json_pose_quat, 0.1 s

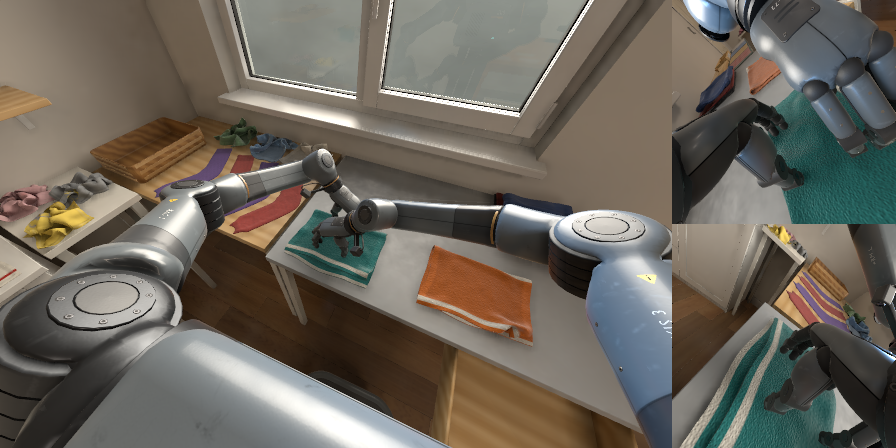R 472 188 800, -1 4 -100, 9 99 4, 70, tips 17 3 124, 27 90 125, 6 90 125, -16 90 121. L 582 173 795, -1 -2 -100, 10 99 -2, 70, tips 17 -3 124, 27 -90 125, 6 -90 125, -16 -90 121. Base. Head 22 50. Camera 121 29 1372, 60 24 -77, 37 -93 0
{"right": {"position": [0.472, 0.188, 0.800], "rotation": [0.003, -0.047, -0.999, -0.019], "gripper": 0.070, "thumb": [0.017, 0.003, 0.124], "index": [0.027, 0.090, 0.125], "middle": [0.006, 0.090, 0.125], "ring": [-0.016, 0.090, 0.121]}, "left": {"position": [0.582, 0.173, 0.795], "rotation": [0.007, -0.052, -0.999, 0.010], "gripper": 0.070, "thumb": [0.017, -0.003, 0.124], "index": [0.027, -0.090, 0.125], "middle": [0.006, -0.090, 0.125], "ring": [-0.016, -0.090, 0.121]}, "base": [0.000, 0.000, 0.000], "head": [0.383, 0.873]}

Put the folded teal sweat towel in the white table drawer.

{"right": {"position": [0.471, 0.189, 0.792], "rotation": [-0.001, -0.047, -0.999, -0.021], "index": [0.028, 0.090, 0.125]}, "left": {"position": [0.581, 0.174, 0.788], "rotation": [0.005, -0.052, -0.999, 0.014], "thumb": [0.017, -0.004, 0.123], "index": [0.028, -0.090, 0.125]}, "head": [0.381, 0.872]}
